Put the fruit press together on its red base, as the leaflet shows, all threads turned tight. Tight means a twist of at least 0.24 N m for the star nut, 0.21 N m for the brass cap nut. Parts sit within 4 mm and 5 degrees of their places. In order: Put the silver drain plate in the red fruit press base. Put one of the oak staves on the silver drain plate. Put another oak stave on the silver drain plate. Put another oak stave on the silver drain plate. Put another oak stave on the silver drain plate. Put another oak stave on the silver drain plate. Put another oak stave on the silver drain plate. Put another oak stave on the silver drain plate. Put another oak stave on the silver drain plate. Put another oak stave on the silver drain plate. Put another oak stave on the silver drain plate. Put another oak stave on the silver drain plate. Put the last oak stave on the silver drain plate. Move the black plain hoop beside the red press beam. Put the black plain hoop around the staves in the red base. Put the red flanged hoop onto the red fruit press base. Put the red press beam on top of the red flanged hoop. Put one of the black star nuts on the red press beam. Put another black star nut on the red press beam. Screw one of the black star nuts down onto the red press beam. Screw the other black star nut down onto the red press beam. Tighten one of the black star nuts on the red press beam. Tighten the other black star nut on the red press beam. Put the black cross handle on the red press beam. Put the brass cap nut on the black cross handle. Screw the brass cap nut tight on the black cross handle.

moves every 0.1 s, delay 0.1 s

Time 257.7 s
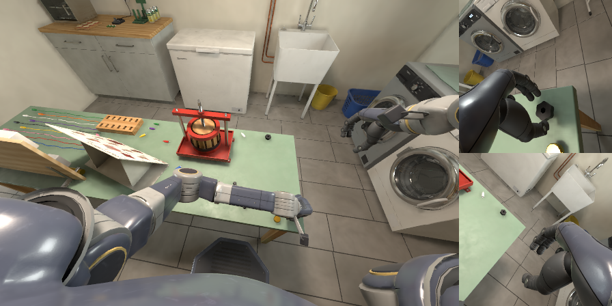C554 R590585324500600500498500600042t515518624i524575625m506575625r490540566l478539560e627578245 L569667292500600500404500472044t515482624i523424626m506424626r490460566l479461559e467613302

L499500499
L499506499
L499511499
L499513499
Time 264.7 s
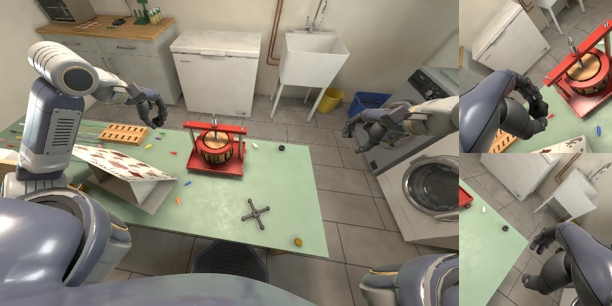C554 R591584323500600500498500600042t515518624i524575625m506575625r490540566l478539560e628578244 L444584344500600500468500405028t514476624i523433625m506433625r490457556l478458551e389585284

hold
hold
hold
hold
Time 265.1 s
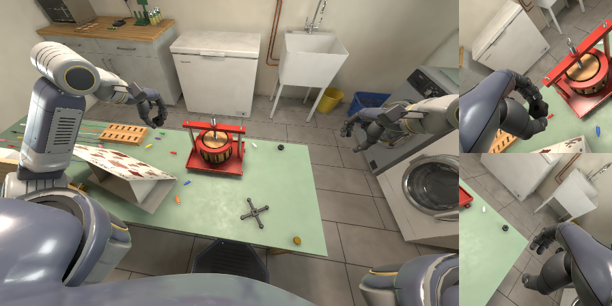C554 R590585324500600499498501600042t515518624i524575625m506575625r490540566l478539560e628578245 L443585345500600499468499405028t514476624i523433625m506433625r490457556l478458551e389585284

hold
hold
R498511509500502500500
R495524520500504500500
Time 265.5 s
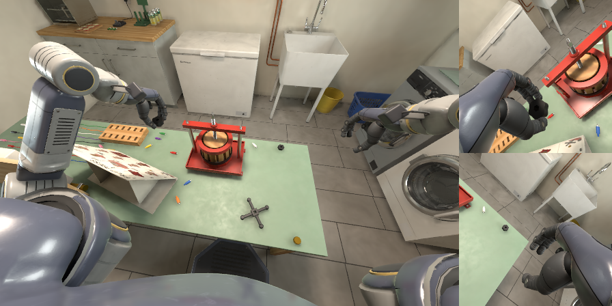C554 R590585324500600500498500600042t515518624i524575625m506575625r490540566l478539560e627578245 L443585345500600500468500405028t514476624i523433625m506433625r490457556l478458551e389585285

R492535529500505500500
R491541533500506500500
R491544535501506500500e489517520
R491545535501507500500e488516521
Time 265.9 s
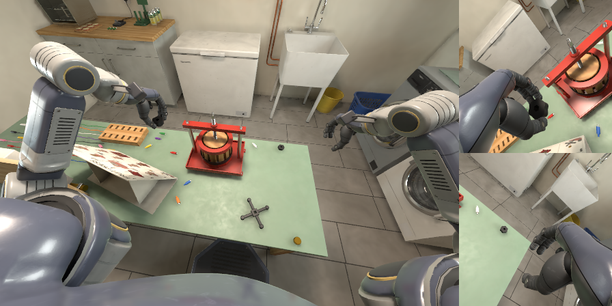C554 R587601337500600499506501600042t515518624i524575625m506575625r490540566l478539560e624584252 L443585345500600499468499405028t514476624i523433625m506433625r490457556l478458551e389585284

R491545536501507500500e486516523
R491544536501507500500e484516524
R491544536501507499500e482515524
R491545536501507499500t500499500i500501500m500501500e480514525
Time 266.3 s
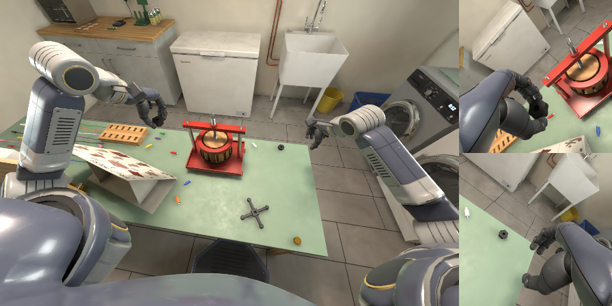C554 R583621354500600499516501599042t515518624i524575625m506575625r490540566l478539560e618591261 L443585345500600499468499405028t514476624i523433625m506433625r490457556l478458551e389585284

R491545536501507500500e479513526
R491545536501507500500e477511527
R491544537502507500500e475509528
R491544536502507500500e472507529
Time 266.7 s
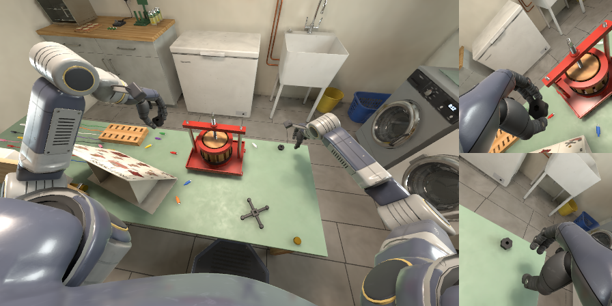C554 R579641370500600499526501596044t515517624i524576625m506576625r490540566l478539560e609596273 L443585345500600499468499405028t514476624i523433625m506433625r490457556l478458551e389585284

R491545535501507500500e469505530
R492543533501506500500
R495537523501504500500
R498528511
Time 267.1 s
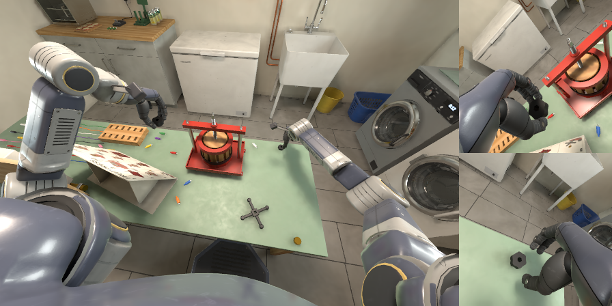C554 R575660385500600499535501594044t515517624i524576625m506576625r490540566l478539560e596598285 L443585345500600499468499405028t514476624i523433625m506433625r490457556l478458551e389585284

R500515503502502500500
hold
R501500499501500500500
hold
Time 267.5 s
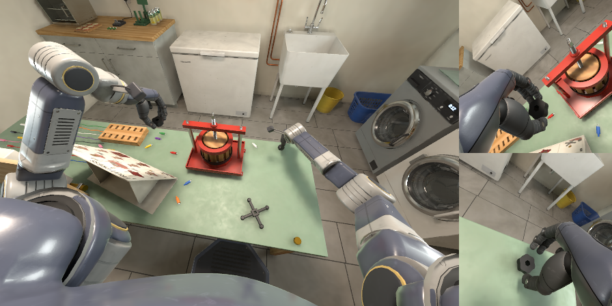C554 R575666387500600500537500593044t515517624i524576625m506576625r490540566l478539560e591600288 L443585345500600499468499405028t514476624i523433625m506433625r490457556l478458551e389585284

hold
hold
Lt502484496m500506498
hold
hold
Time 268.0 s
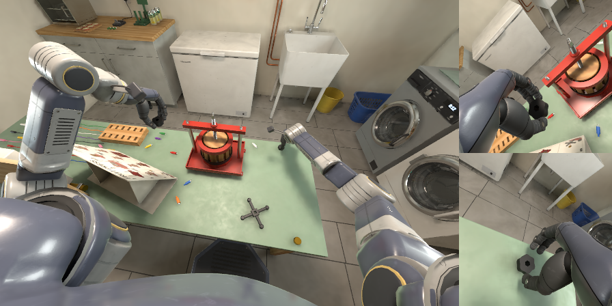C554 R575666387500600500536500593044t515517624i524576625m506576625r490540566l478539560e591600288 L443585345500600499468499405028t514476624i523433625m506433625r490457556l478458551e389585284

R501499499
hold
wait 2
R500505500
R500512500
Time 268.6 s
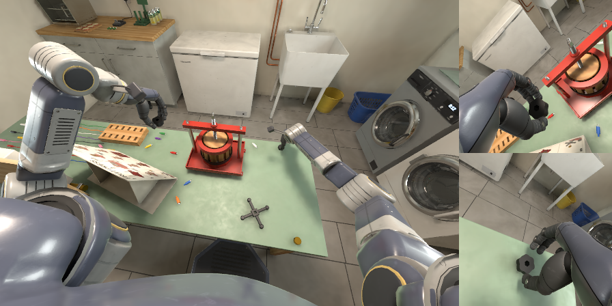C554 R575666387500600500536500593044t515517624i524576625m506576625r490540566l478539560e591600288 L443585345500600499468499405028t515476624i523433625m506433625r490457556l478458551e389585284

R500515499499500501500
R501512499t500505500i500496500m500496500 L501501501500499500500
R500507499500500500500m500495500 L504507511500495500500
Rt500505500i500496500m500495500 L507514523500490500500
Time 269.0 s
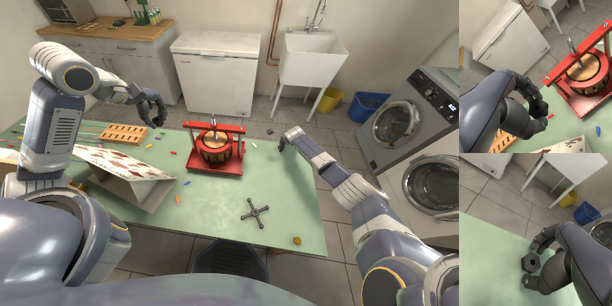C554 R575672387499600499536501593042t515518624i524575625m506575625r490540566l478539560e588601289 L443585345500600499469499405028t515476624i523433625m506433625r490457556l478458551e389585284

Rt500504500i500496500m500495500 L509522536500486500500
Rt500504500i500496500m500495500 L511527543500483500500t501483496m500507498
Rt500504500i500496500m500495500 L512529545501481500500t501481495i499509498m500508498e518502524
Rt500499500i500496500m500500499 L512527544501482501500t501479494i499510497m500509497
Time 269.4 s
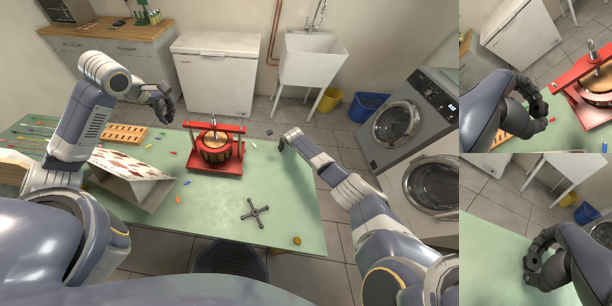C554 R575673387500600500536500593031t515523625i524570625m506569626r490540566l478539560e588601289 L447594360501600498488498401028t515476624i523433625m506433625r490457556l478458551e395587292

Rt500502499i499500500m500499499 L509521535501486501500t502478494i499511497
R500497498t501510498i499497499m500495498r500500499l501501499 L507515524502490500500m500510496
R497484499500498500500t502519496i499494499m500491498r500500497l501500497 L504507512502494500500
R493468500500494500500t502523494i499490498m500489497l501500497e511490499
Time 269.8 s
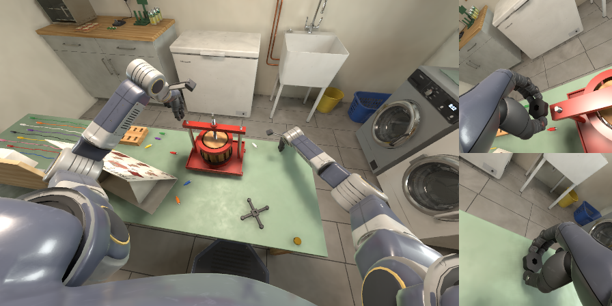C554 R575672387500600499536501593030t515524624i523568625m506568625r490540566l479539559e588601288 L450604376500600499510499400027t515475624i524433625m506433626r490457556l478458551e402587300

R483455500500486500500i499490497r500500497l501500497e514485502 Lt501482495i499510498m500508497
R474450501500478500500i499489497m499487496r500500497l501501497e513483504 Lt501485496i499508498m500507498
R469449502500475500500e509481507
R468449503500474501500m499488496r500500497l500500498e505479510
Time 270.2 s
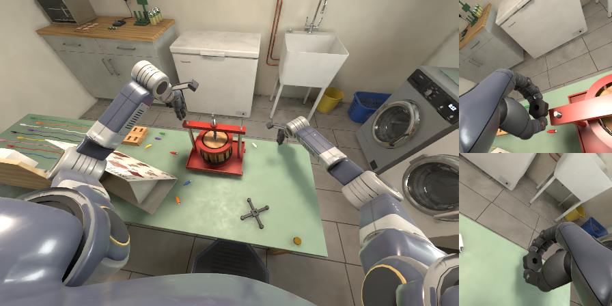C554 R568655388500600500517500599027t515525624i524568625m506568626r490540562l479539555e594596289 L451605377500600500512500401028t515475624i524433626m507433626r490457556l478458551e402587301

R467448502500473501500l500500498e501478513
R466449501500472500500t501522493r500501497l500500498e497478514
R464451498500471500500e493478516
R463454495500469501500e490479516
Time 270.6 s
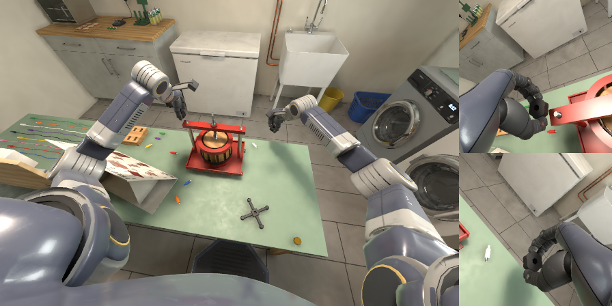C554 R554633389500600500476500597027t515525624i524567625m506568626r490540559l479540553e595587293 L451605377500600500511500401028t515475624i524433625m507433626r490457556l478458551e402587301

R463459492500467501500r500501499l500501499
R463465489500466500500
R463471486500466500500
R464476484500467501500r500501499l500501499
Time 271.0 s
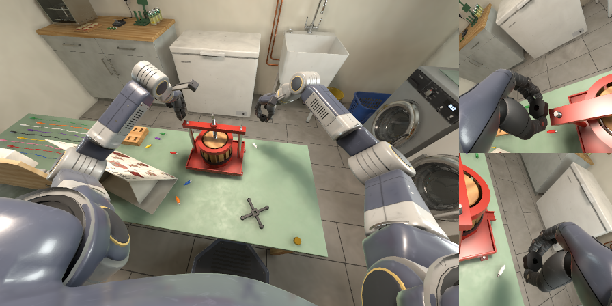C554 R537616386500600500433500575027t515525624i524567625m506568626r490541557l478541551e590579300 L451605377500600500511500401028t515475624i524433625m507433626r490457556l478458551e402588301

R465481481500467501500
R465485479500466500500
R465488478500466500500e470485514
R467491477500468500500e470486512
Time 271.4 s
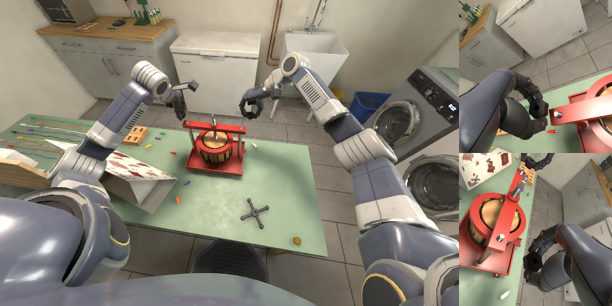C554 R521607378500600500405500532027t515525624i524567625m506568626r490542556l478542551e580574306 L451605377500600500511500401028t515475624i524433625m507433626r490457556l478458551e402588301

R473493480500473500500e472488509 Lt502485496
R480495484500480500500
R490498491500489500500
R498499496
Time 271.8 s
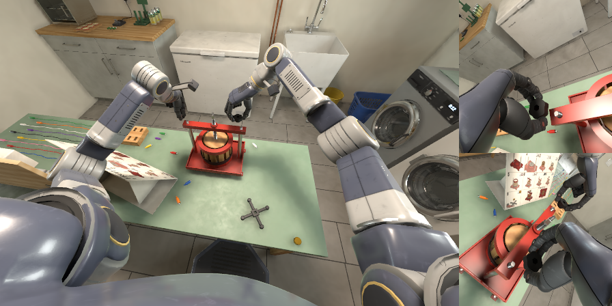C554 R509604370500600500400500492027t515525624i524568625m506568626r490542556l478542551e569569310 L451605377500600500511500401028t515476624i524433625m507433626r490457556l478458551e403588301

hold
hold
hold
hold
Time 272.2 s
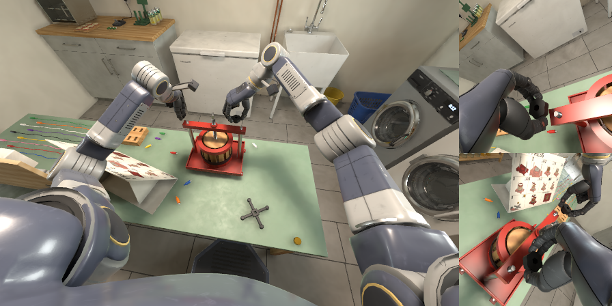C554 R508604369500600500401500489027t515525624i524568625m506568626r490542556l478542551e568569310 L451605377500600500511500401028t515476624i524433625m507433626r490457556l478458551e403588301

R501500498
hold
L501498499
hold
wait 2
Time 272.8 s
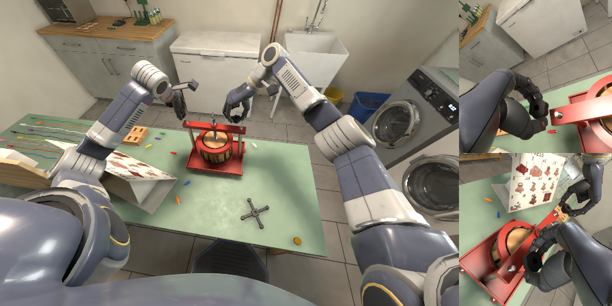C554 R508604369500600500401500489027t515525624i524568625m506568626r490542556l478542551e568569310 L451605377500600500511500401028t515476624i524433625m507433626r490457556l478458551e403587301

R507499493501500501500 L506499494
R512499487502500501500 L512499490501500501500
R514500486502500502500 L515498490
R513500488 L513498491501500502500
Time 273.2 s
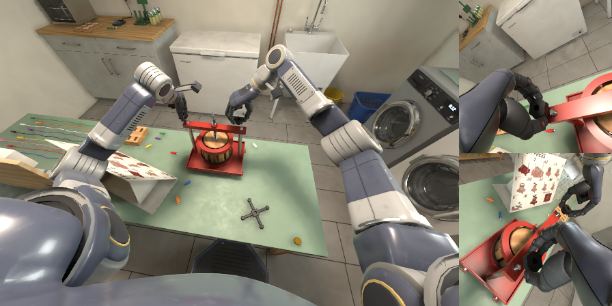C554 R511604366499600502401499489027t515525624i524568625m506568626r490542556l478542551e573571308 L454605374499600501511501401028t515476624i524433625m507433626r490457556l478458551e403588301

R508503493 L507502494500500501500
R502505497500500500500 L502505498e500500500
R499506499 L499506499
R500505499 L499505499
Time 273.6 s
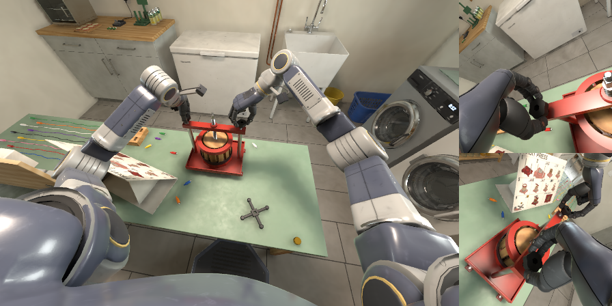C554 R513606364498600502401498489027t515525624i524568625m506568626r490542556l478542551e578575306 L456606373498600501511501401028t515476624i524433625m507433626r490457556l478458551e404588302

R500504499 L501504499
R501504498500502500500 L501504498500502500500t502483496m499508497
R501503498500514500500 L501504499500513500500t503481495i498509498
R501501498500527500500 L501504499499527500500t503479494i498510497m499509496
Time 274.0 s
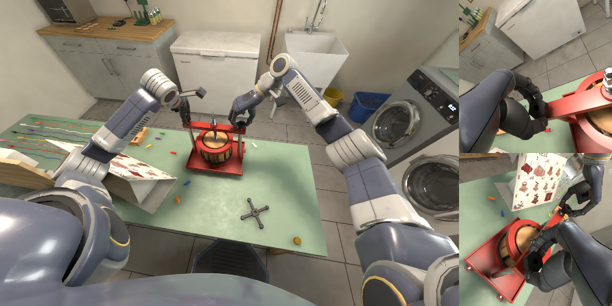C554 R513608365498600502400498493027t514526624i524567625m506568626r490542556l478542551e578576306 L456607373498600502508502400027t516476624i524433625m506434625r490457556l478458551e404589301

R501500498500537500500e526511486 L500504498499537500500t502478494i499511497m500509497e487502485
R501501498500543500500t503521494m500487494r499501500 L500502498500544500500t501478494
R501501498500547500500e510517489 L501500497500547499500
R501501498500548500500e495524493 L501500498500549499500t500480494m500511496
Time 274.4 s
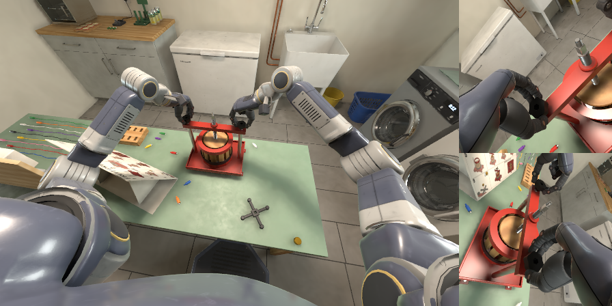C554 R513608364500600503412499548027t513526624i524567625m506569625r490543556l478542551e588581301 L456608373499600501452501412027t517474624i524432625m506433626r490457556l478458551e399589295

R501500499500550500500 L501500498500550499500
R501500499500550500500t505520494m500486495 L501500498500550499500
R501500499500543500500 L501500498500543499500
R501500498500532500500 L501500498500533500500
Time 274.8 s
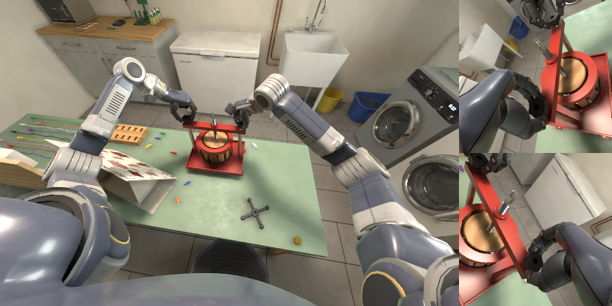C554 R513607365501600502466498594027t513526624i524567625m507569625r490543556l478542551e585586300 L456608374501600501406501466027t516474624i524432625m507433626r490457556l478458551e401586300

R501500498500518500500 L501499497501519500500
hold
R501500498500501499500
hold
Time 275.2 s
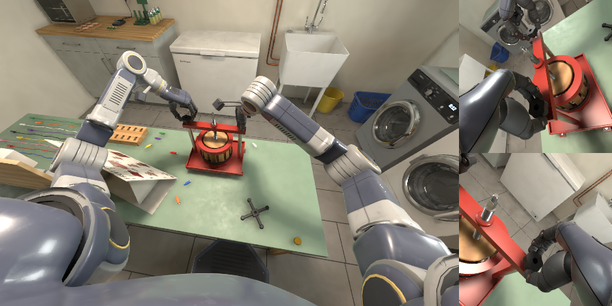C554 R513607364501600502489498599027t514526624i524567625m507568625r490543556l478542551e580586302 L456608373502600502401502488027t515474624i524432625m507433626r490457556l478458551e405583305

Rt502517496i498492498m499489497 Lt501484496i498510498m499509497
Rt501506499i499497499m500496499 Lt500494499i499504499m500504499
Rt500499500i500501500m500501500 L501500498t500501500i500499500m500499500
R501500498t500498500i500502500m500502500 Lt500502500i501498500m501498500
Rt500497500i500503500m500503500 Lt500503500i501497500m500497500
Rt500496500i500503500m500503500 Lt500504500i500496500m500496500
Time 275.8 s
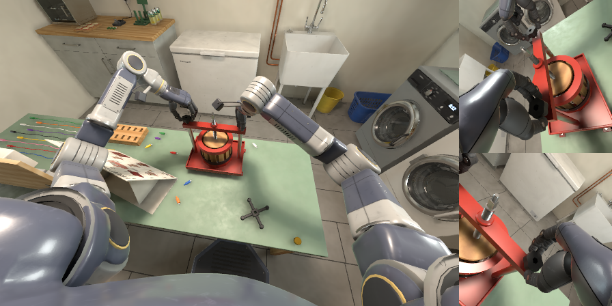C554 R513607365502600502489498599031t514524624i524569625m507571626r490543556l478542551e580586302 L456608373502600502401502488031t515476624i524430626m507431626r490457556l478458551e405583305

Rt501489500i500511500m500511499r500499504l500499501 Lt500511500i500490500m500488499r500501502l500501501
Rt501484500i500516500m500515499l501498505 Lt500516500i500484500m500483499r500502506l501502505
Rm499512500r501497504l500499504 Lt500512500r500501504l500501504
Rr500499505l501499506 Lm500494500r501503504l500501503
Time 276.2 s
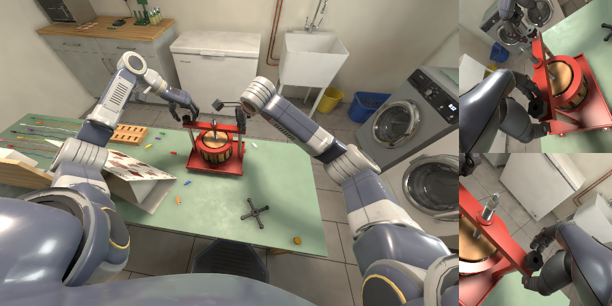C554 R513608365502600502489498599053t515513624i524581625m507581625r490542559l478540552e580586302 L456608373502600502401502488053t515487624i524419626m507419625r490458558l478460553e405583305

Rr500499505 Lt500502500r501502504l501502503
Rr500501503l501499504 Li499500500
Rr500500502l500500502 Lr500500502l501501502
Lr499500502l500500501
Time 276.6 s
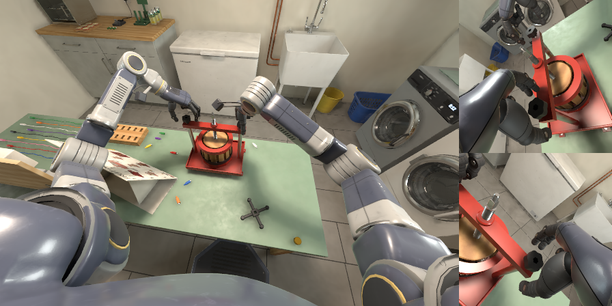C554 R513608365502600502489498599066t515506624i524587625m506587625r490541565l479539559e580586302 L456608373502600502401502488066t515494624i524412626m507413625r491461564l479462557e405583305

Ll500499501
Lr500499501
Lr500499501l500499501
R501499500 L502499499499496500500
R501499502500500501500 L504499500499491501500
R501499504 L506498500499487501500e496500496
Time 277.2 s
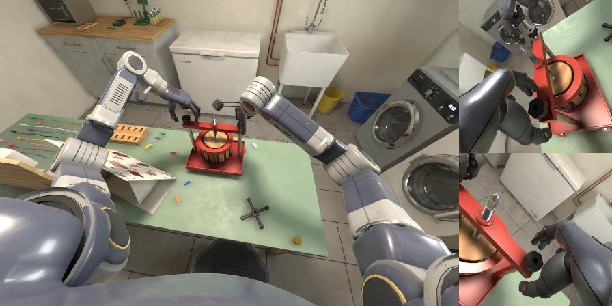C554 R513608365502600502489498599066t515506624i524587625m506587625r490540566l478539560e579586302 L456608374502600501401502486066t515494624i523413626m507413625r490460566l479461559e405583305

R502500505499500501500 L507498501500485500500
R502499506499500501500 L507498501500483500500
R501499506499500501500 L508499502499483501500
R494499510 L509499510499489501500
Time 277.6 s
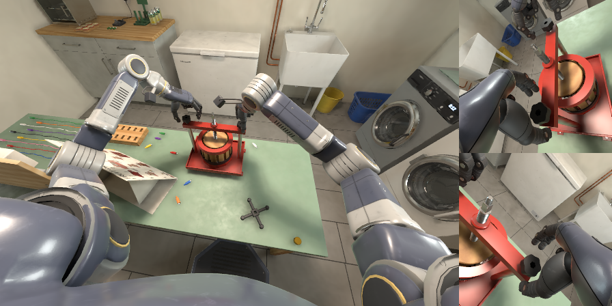C554 R513608368501600501489500599066t515506624i524587625m506587625r490540566l478539560e579585303 L459608374501600500407501464066t515494624i523413626m507413625r490460566l478461559e403584303

R487499514 L511499518
R488500518 L514499517
R495500520t501506501 L519500512t499493501
R507500519t498509501 L522500502t502491501
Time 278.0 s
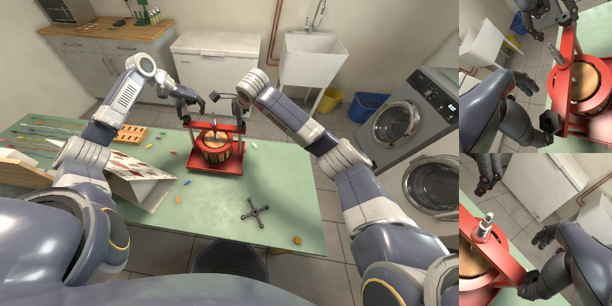C554 R509608373500600500488501599073t517499624i524587625m506587625r490540566l478539560e574583306 L462608381500600499411499455073t513501624i523413626m507413625r490460566l478461559e407583308

R518500514t496510501e506495500 L523499492t506489501e502500501
R525499504t493509500 L518499482t510489501
R527500494501500500500 L509499475t516491502
R518501482t488496499 L495500476t517500502
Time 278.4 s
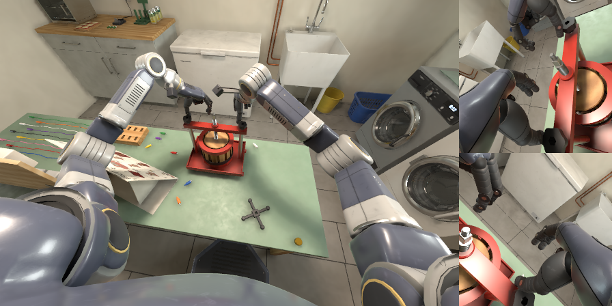C554 R513608379500600500489500599058t523514625i524587625m506587625r490540566l478539560e575581304 L470608379500600500410500456060t503487623i523413626m507413625r490460566l478461559e409582307

R506500477t492492499 L483500483t513507501
R493499481t497493500 L479500495t505507500
R486500487t501495500 L481501507t499507500
R482501496t505496500 L489501516t494505500
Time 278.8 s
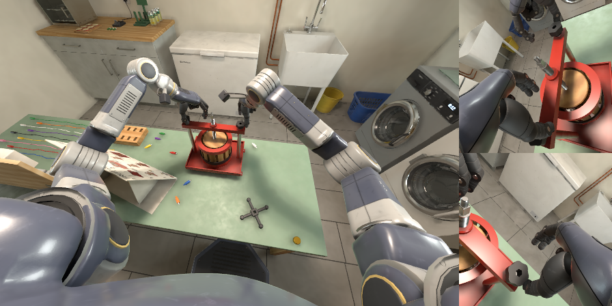C554 R515608373500600501489499599063t509509624i524587625m506587625r490540566l478539560e578585304 L464608374500600500411500455061t523489625i523413626m507413625r490460566l478461559e403585304

R483501505t508499501 L498500519t492504500
R487500513t510503501 L508500517t487498500
R494500520t509507501 L517499513t489491500
R506500520t504511501 L523499504t490486500e508496508
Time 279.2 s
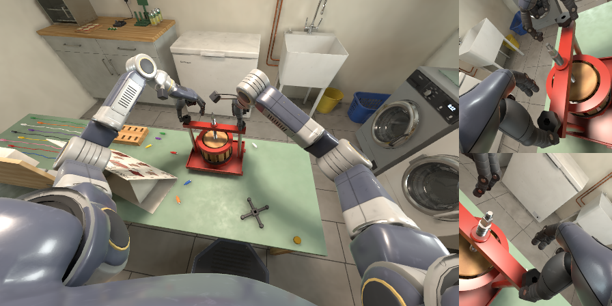C554 R509608374500600500488500599074t515498624i524587625m506587625r490540566l478539560e574584306 L462608381500600499411499455077t520505624i523413626m507413625r490460566l478461559e407583308

R517500515t499511501 L525499493t498486500e503500502
R524499504t496509500 L518498482t505488501e497504496
R525498493 L509498476t510491501
R518499483t490497500e516504494 L496499477t512499502
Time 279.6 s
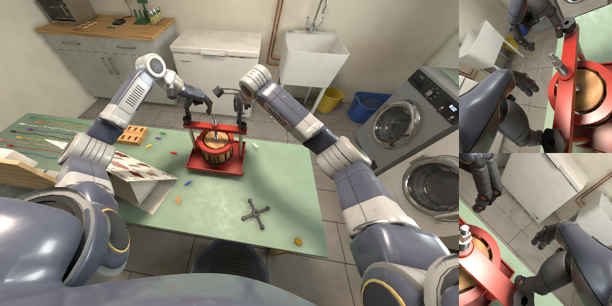C555 R513608378500600500489500599058t525514625i524587625m506587625r490540566l478539560e575582304 L469608379500600500410500456060t502488622i523413626m507413625r490460566l478461559e409583307

R507500477t490490500 L485500482t512507502
R494501479t494487500 L479501494t510512502
R485500486t498489500 L478502506t505515501
R480500496t501492500 L484502516t498516500
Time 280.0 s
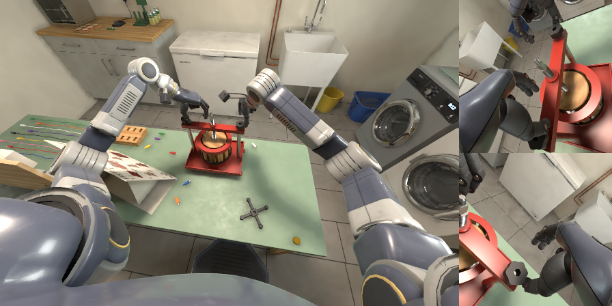C554 R515608373499600501489499599062t511510624i524587625m506587625r490540566l478539560e578584303 L465607374500600500410500456054t521482624i523413626m507413625r490460566l478461559e403585304

R481501506t503496500 L494502520t494512499
R488500514t504501500 L507500518t493506499
R497499518t505506501 L517499512t492498500
R508500518t502508500 L523499502t491493500
